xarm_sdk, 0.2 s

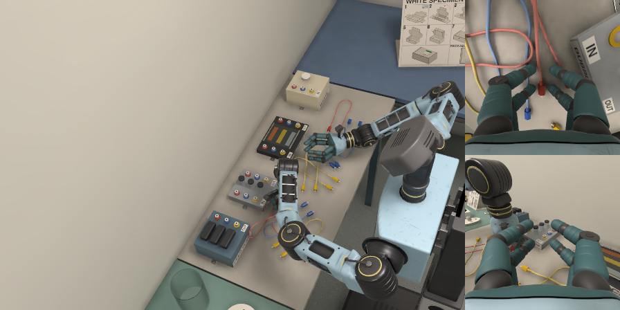R 455 -255 155, 76 64 0, 64 -76 0, 25, tips 19 -21 131, 19 20 131, -19 20 131, -19 -20 131. L 487 -63 19, 9 14 -99, 86 -50 0, 18, tips 18 17 131, 19 -17 131, -19 -19 132, -19 18 132. Base. Camera -12 835 1615, 38 -51 -77, -88 -46 -13
right.set_servo_cartesian([454.7, -255.3, 154.9, 176.2, -89.8, 43.9])
right.set_gripper_position(190)
right.move_thumb(18.6, -20.7, 130.8)
right.move_index(18.6, 20.5, 130.9)
right.move_middle(-18.6, 20.5, 130.9)
right.move_ring(-18.6, -20.5, 130.9)
left.set_servo_cartesian([486.5, -63.3, 19.1, 179.9, -9.7, 59.9])
left.set_gripper_position(138)
left.move_thumb(18.4, 17.4, 130.7)
left.move_index(18.6, -17.0, 131.2)
left.move_middle(-18.6, -18.9, 131.7)
left.move_ring(-18.6, 17.5, 131.6)
base.move(0.0, 0.0, 0.0)

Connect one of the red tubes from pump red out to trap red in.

right.set_servo_cartesian([455.1, -255.4, 154.7, 185.3, -89.8, 34.8])
right.move_thumb(18.6, -20.8, 130.9)
right.move_index(18.6, 20.8, 130.7)
right.move_middle(-18.6, 20.8, 130.7)
right.move_ring(-18.6, -20.8, 130.7)
left.set_servo_cartesian([487.0, -63.2, 16.6, 179.8, -9.8, 59.9])
left.set_gripper_position(74)
left.move_thumb(18.4, 13.4, 131.7)
left.move_index(18.6, -12.0, 131.2)
left.move_middle(-18.6, -12.9, 131.7)
left.move_ring(-18.6, 11.0, 131.6)
base.move(-0.1, 0.0, 0.0)
